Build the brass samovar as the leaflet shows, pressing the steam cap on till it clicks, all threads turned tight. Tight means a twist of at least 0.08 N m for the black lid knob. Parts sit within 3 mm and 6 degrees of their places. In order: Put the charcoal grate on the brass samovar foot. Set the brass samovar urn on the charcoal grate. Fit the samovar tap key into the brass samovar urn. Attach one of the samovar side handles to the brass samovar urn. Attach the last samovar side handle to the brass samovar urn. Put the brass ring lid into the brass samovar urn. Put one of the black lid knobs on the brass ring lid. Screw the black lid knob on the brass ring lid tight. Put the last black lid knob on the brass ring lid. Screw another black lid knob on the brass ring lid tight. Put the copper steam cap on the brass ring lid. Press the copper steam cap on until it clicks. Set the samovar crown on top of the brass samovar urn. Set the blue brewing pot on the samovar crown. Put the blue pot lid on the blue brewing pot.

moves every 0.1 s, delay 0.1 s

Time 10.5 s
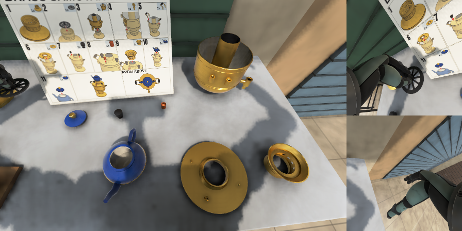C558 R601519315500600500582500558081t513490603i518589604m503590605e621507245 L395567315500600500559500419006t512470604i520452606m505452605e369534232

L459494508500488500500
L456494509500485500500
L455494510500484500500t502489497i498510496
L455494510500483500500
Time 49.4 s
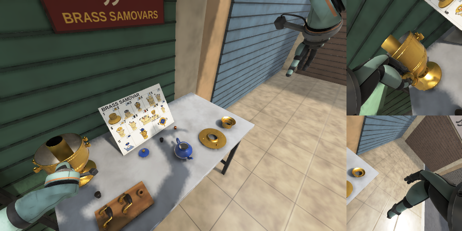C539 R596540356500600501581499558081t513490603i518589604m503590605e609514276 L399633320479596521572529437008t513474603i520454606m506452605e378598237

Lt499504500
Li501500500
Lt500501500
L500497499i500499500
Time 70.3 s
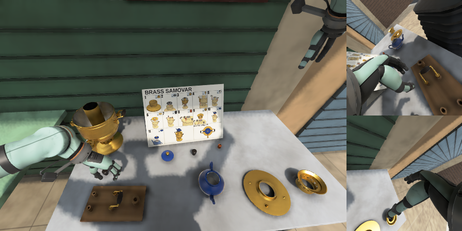C543 R597537348500600501581499558081t513490603i518589604m503590605e612512269 L444621302497599490401496489035t512484604i520437606m505437605e373568253

hold
L511506487499504500500
L521514475497507500500
L520522476497508501500
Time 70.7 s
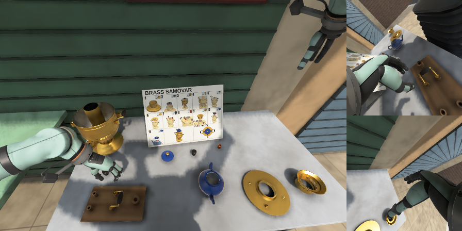C543 R597537348500600501581499558081t513490603i518589604m503590605e612512269 L445621302497599490401496489035t512484604i520437606m505437605e373569254

L514526483498507501500
L507517491
hold
hold
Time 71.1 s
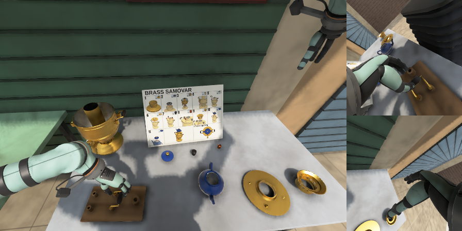C543 R597537348500600501581499558081t513490603i518589604m503590605e612512269 L452632293495599487400495500035t512484604i520437606m505437605e376576255

hold
hold
L499511499499499500500
L498523498499497499500
L498522498
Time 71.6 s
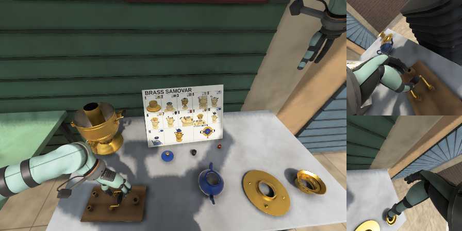C543 R597537348500600501581499558081t513490603i518589604m503590605e612512269 L452632293495599486400495500035t512484604i520437606m505437605e377577255

L499516499
L500508499
hold
L500499499
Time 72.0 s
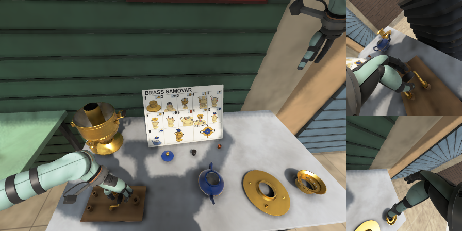C543 R597537348500600501581499558081t513490603i518589604m503590605e612512269 L452642292496599485400496498035t512484604i520437606m505437605e378582253

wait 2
Lt500497500i500504500m500503500
Lt500495500i500506500m500505500
Lt500495500i500506500m500505500
Lt500495500i500506500m500505500
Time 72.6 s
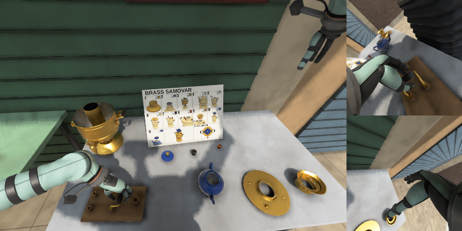C543 R597537348500600501581499558081t513490603i518589604m503590605e612512269 L452642292496599485400496498030t512482604i520441606m505439605e378582253

Lt500496500i500506500m500505500
Lt500496500i500506500m500505500
Lt500496500i499507500m500506500
Lt500501500i499502500m500506500
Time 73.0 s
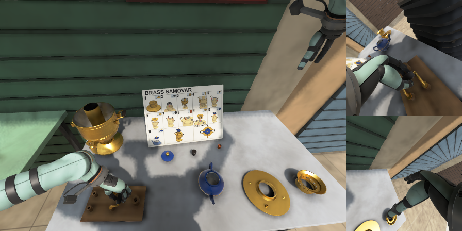C543 R597537348500600501581499558081t513490603i518589604m503590605e612512269 L452642292496599485400496498018t513477605i521447606m505445605e377582253

Lt500501500m500506500
Lt501493498i499506498m500502498
Lt501485496i499508497m500503497
Lt502480494i499510497m499505496
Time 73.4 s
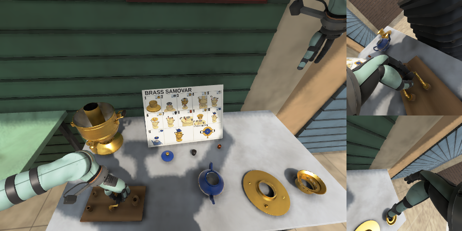C543 R597537348500600501581499558081t513490603i518589604m503590605e612512269 L452642292496599485400496498016t513478605i520449606m506450606e377582253

Lm499506497
Lt502483495
hold
hold
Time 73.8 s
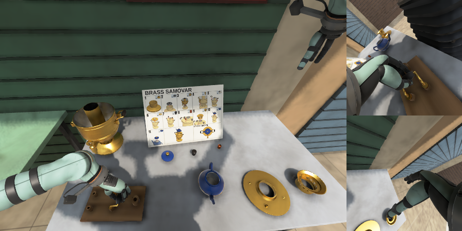C543 R597537348500600501581499558081t513490603i518589604m503590605e612512269 L452642292496599485400496498014t513476604i521450606m505449605e378582253

L500485499
L499471500500498500500
L497460502500489500500
L494453505500480500500
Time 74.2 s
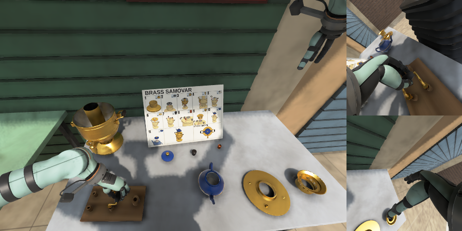C543 R597537348500600501581499558081t513490603i518589604m503590605e612512269 L452636292496599486400496496014t512476604i521450606m505449605e376578253

L489453509500475499500
L484458514500473499500
L481465517500473499500
L479470519501473499500
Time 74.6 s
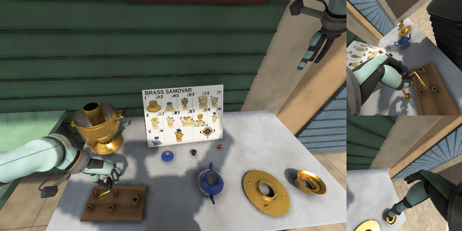C543 R597537348500600501581499558081t513490603i518589604m503590605e612512269 L447616297502599486408496462014t512476604i521450606m505449605e370564249

L478475520501473499500
L477478520501473499500
L477481520501473499500
L478483520501474499500
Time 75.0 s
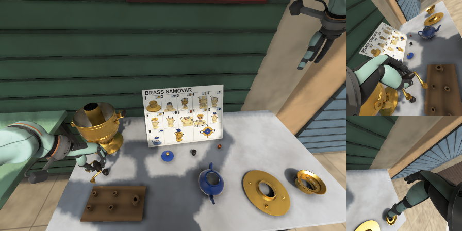C543 R597537348500600501581499558081t513490603i518589604m503590605e612512269 L439606305508599488428498431014t512476604i521450606m505449605e367553242

L478484521501473500500
L477485521501473500500
L478486520501473500500
L478486519501473500500
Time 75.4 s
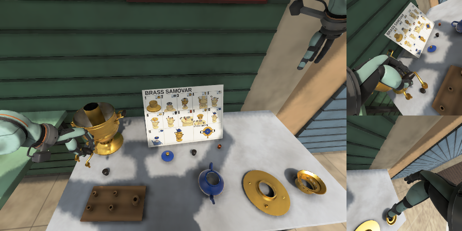C543 R597537348500600501581499558081t513490603i518589604m503590605e612512269 L428599316513599494466499406014t512476604i521450606m505449605e366548240

L478486519501473500500
L479486519501473501500
L479486520501473501500
L479486520502472501500
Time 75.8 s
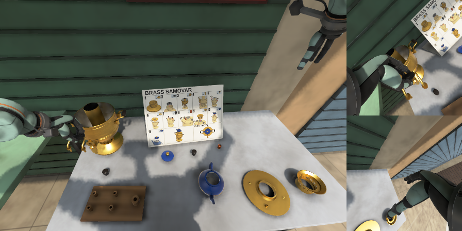C543 R597537348500600501581499558081t513490603i518589604m503590605e612512269 L418593325514599501506500400014t512476604i521450606m505449605e367546243

L479486520501472501500
L479486520501473501500
L479485520501473501500i497510496m500506498
L479486520501473501500
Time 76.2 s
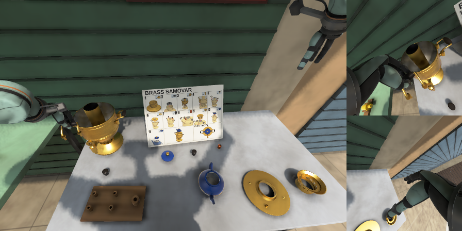C543 R597537348500600501581499558081t513490603i518589604m503590605e612512269 L409587335512599508547502412014t512476604i521450606m505449605e370547250

L479486521501473501500
L478486522500473501500
L476487523500473502500
L475489525500473502500
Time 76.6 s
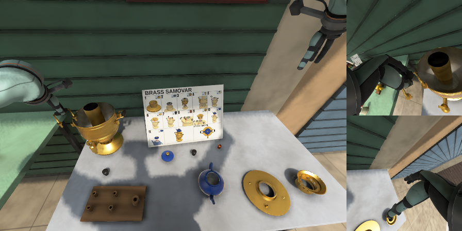C543 R597537348500600501581499558081t513490603i518589604m503590605e612512269 L399581345507599513579503438014t512476604i519450606m505449605e375546260

L474494526500473501500
L473502527501473502500
L476518524500473502500
L482532519500475502500
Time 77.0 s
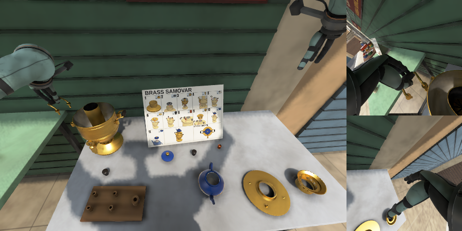C543 R597537348500600501581499558081t513490603i518589604m503590605e612512269 L386579357499599515597504475014t512476604i519450606m505449605e385546274

L490536510500481502500
L496533503500488501500
L499519499501494501500
L501505498t502486496i499509497m500505498
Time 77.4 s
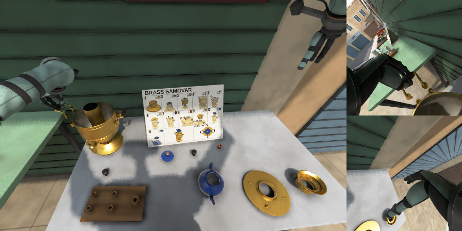C543 R597537348500600501581499558081t513490603i518589604m503590605e612512269 L380594363494599513600506505014t512476604i519450606m505449605e396552283

L501499497500500500500t502487496i500508497m500504498
L501499498t502488497m500503499
hold
Lm499504499
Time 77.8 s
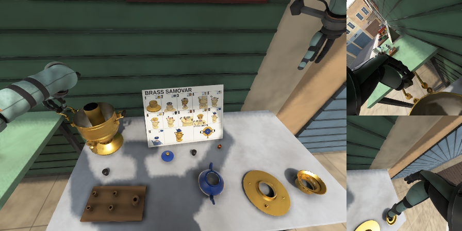C543 R597537348500600501581499558081t513490603i518589604m503590605e612512269 L381595363493599514600506507014t512476604i521450606m506448605e397553284

hold
hold
hold
Lt502486496
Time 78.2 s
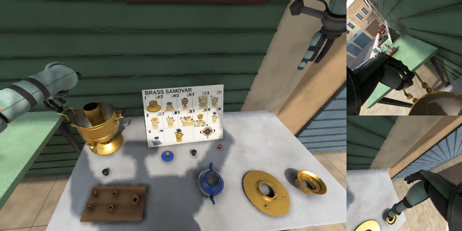C543 R597537348500600501581499558081t513490603i518589604m503590605e612512269 L381596363493599513600506507014t512476604i521450606m505448605e397553284

L500498498
Lm500505498
hold
Lt503485496
Li498509497
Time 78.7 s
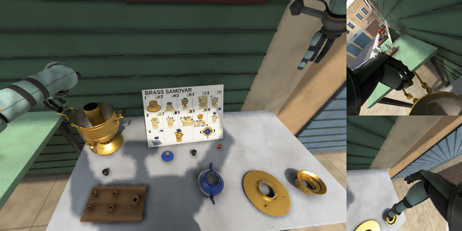C543 R597537348500600501581499558081t513490603i518589604m503590605e612512269 L381595363493599513600506507014t512476604i521450606m505449605e397553283

Lt503485495
L500501497500499498500t503484495m500506497
L500505497499496494500
L500506498498496494500i497510497
